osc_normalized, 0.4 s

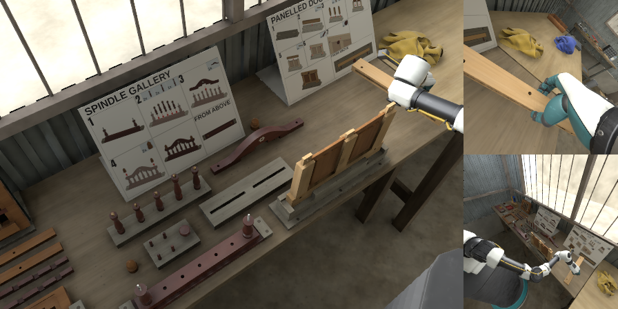R 278 -750 84, 1 -8 -100, -36 -93 7, 39, tips 15 19 124, 23 73 125, 6 72 125, -9 40 60, -21 40 54. Base. Camera 357 319 1051, 26 -51 -82, -89 -45 0

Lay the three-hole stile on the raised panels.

[-0.282, -0.178, 0.298, -0.691, -0.071, -0.097, 0.49, 0.000, 0.000, 0.000, 0.000, 0.000, 0.000, 0.000, 0.000, 0.000, -0.006, 0.005, -0.017, -0.003, 0.010, -0.017, 0.000, 0.000, 0.000]
